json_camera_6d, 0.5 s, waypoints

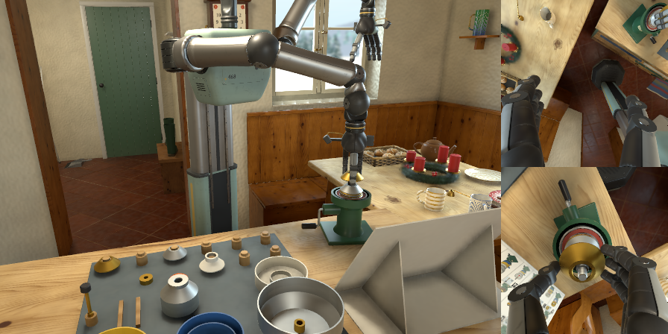R 329 26 1158, 4 94 33, 24 -33 91, 69, tips 0 -47 145, 23 33 147, 0 40 147, -23 32 147. L 449 -435 1420, 1 95 31, -77 21 -60, 126, tips 0 76 145, 23 -74 147, 0 -74 147, -23 -74 147. Base. Camera 607, -2 -95 -31
{"right": {"position": [0.329, 0.026, 1.158], "rotation": [-0.970, -0.043, 0.239, 0.239, -0.333, 0.912], "gripper": 0.069, "thumb": [0.000, -0.047, 0.145], "index": [0.023, 0.033, 0.147], "middle": [0.000, 0.040, 0.147], "ring": [-0.023, 0.032, 0.147]}, "left": {"position": [0.449, -0.435, 1.420], "rotation": [0.632, 0.235, -0.738, -0.775, 0.209, -0.597], "gripper": 0.126, "thumb": [0.000, 0.076, 0.145], "index": [0.023, -0.074, 0.147], "middle": [0.000, -0.074, 0.147], "ring": [-0.023, -0.074, 0.147]}, "base": [0.000, 0.000, 0.000]}

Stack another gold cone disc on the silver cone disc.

{"right": {"position": [0.330, 0.040, 1.163], "rotation": [-0.970, -0.043, 0.238, 0.239, -0.333, 0.912], "gripper": 0.054, "thumb": [0.000, -0.042, 0.145], "index": [0.023, 0.029, 0.147], "middle": [0.000, 0.038, 0.147], "ring": [-0.023, 0.030, 0.146]}, "left": {"position": [0.449, -0.435, 1.420], "rotation": [0.632, 0.234, -0.738, -0.775, 0.210, -0.596], "gripper": 0.126, "thumb": [0.000, 0.076, 0.145], "index": [0.023, -0.074, 0.147], "middle": [0.000, -0.074, 0.147], "ring": [-0.023, -0.074, 0.147]}, "base": [0.000, 0.000, 0.000]}
